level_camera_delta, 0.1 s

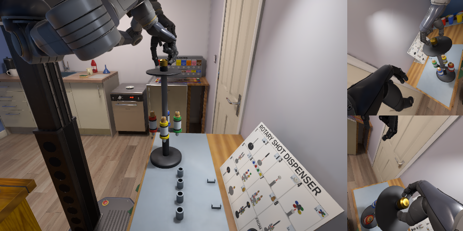R -40 89 700, -1 100 0, 85 1 53, 38, tips 15 20 125, 24 74 126, 6 74 125, -10 41 60, -22 39 55. L -42 32 951, 0 100 0, -80 0 60, 44, tips 15 -17 124, 23 -76 125, 7 -76 125, -10 -40 66, -22 -39 60. Base. Camera 565, 0 42 91, 100 0 0

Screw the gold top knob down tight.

R500501500500448500501t500500500i500500500m500500500r500499505l500501501 L500500501500500500501t500500500i500500500m500500500r500500500l500500500 B500500500
